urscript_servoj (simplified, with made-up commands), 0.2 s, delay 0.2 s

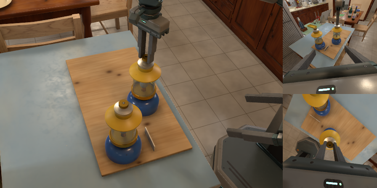R joints 102 41 -89 81 -82 100 25, 683 -304 265, 0 0 -100, 28 -96 0, 29. L joints 51 31 -24 119 -101 81 1, 611 69 303, 35 -79 -51, -90 -44 7, 128. Torso joints 716. Camera 1146 358 929, -39 -57 -73, -85 52 5
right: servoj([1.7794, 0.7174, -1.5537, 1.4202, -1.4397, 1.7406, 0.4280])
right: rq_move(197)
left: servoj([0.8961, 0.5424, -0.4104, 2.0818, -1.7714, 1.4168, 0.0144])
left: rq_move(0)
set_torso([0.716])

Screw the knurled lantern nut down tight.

right: servoj([1.8089, 0.7156, -1.6077, 1.4200, -1.4146, 1.7118, 1.4842])
right: rq_move(215)
left: servoj([0.8967, 0.5423, -0.4105, 2.0809, -1.7710, 1.4169, 0.0141])
